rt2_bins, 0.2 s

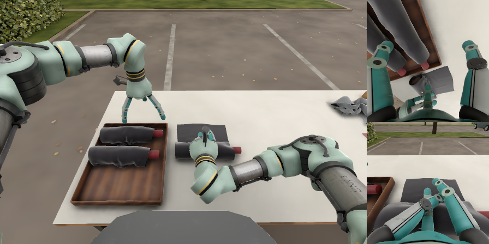R 539 -66 910, 97 -1 -23, -12 -87 -48, 33, tips 0 34 129, 13 13 155, -20 10 157. L 614 155 947, 0 0 -100, 99 14 0, 142, tips 0 82 147, 71 -41 146, -72 -41 146. Base. Head 0 45. Camera 108 0 1396, 70 0 -71, 0 -100 0

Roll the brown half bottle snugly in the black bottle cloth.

0 128 128 128 128 128 128 192 128 128 128 128 128 128 130 127 127 128 127 128 128 128 128 0 128 128 128 128 128 128 128 128 128 128 128 128 128 128
